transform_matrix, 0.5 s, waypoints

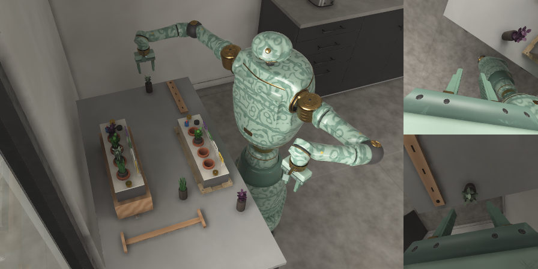R 283 -709 147, -1 0 -100, 94 -35 -1, 70. L 330 408 242, -1 1 -100, -5 -100 0, 38. Base. Camera 1163 839 1438, -44 -53 -72, -77 64 0
right matrix: 0.352 0.936 -0.009 0.283 0.936 -0.352 -0.005 -0.709 -0.008 -0.007 -1.000 0.147; gripper: 0.070
left matrix: 0.999 -0.050 -0.008 0.330 -0.050 -0.999 0.005 0.408 -0.009 -0.005 -1.000 0.242; gripper: 0.038
base: 0.000 0.000 0.000

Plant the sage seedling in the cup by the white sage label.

right matrix: 0.352 0.936 -0.009 0.291 0.936 -0.352 -0.007 -0.692 -0.010 -0.006 -1.000 0.108
